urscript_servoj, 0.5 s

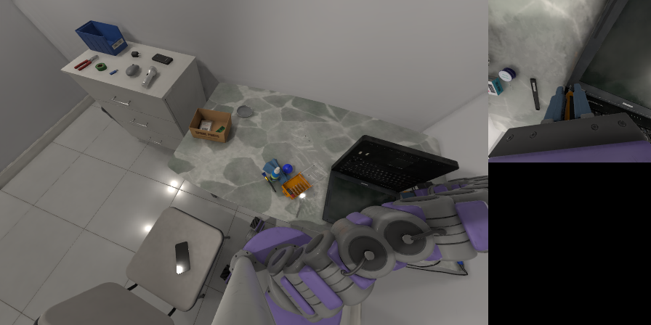R joints 15 21 17 13 -3 17 -89, 602 -351 60, 23 4 -97, -69 71 -13, 19. Torso joints 18. Base. Camera 22 175 796, 38 24 -89, 54 -84 0
servoj([0.2563, 0.3719, 0.2898, 0.2293, -0.0560, 0.3028, -1.5517])
rq_move(203)
set_torso([0.018])
set_base([0.000, 0.000, 0.0000])

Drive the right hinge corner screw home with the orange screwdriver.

servoj([0.1277, 0.3764, 0.3695, 0.2134, -0.1371, 0.3105, -0.6521])
rq_move(255)
set_base([0.000, 0.000, 0.0001])
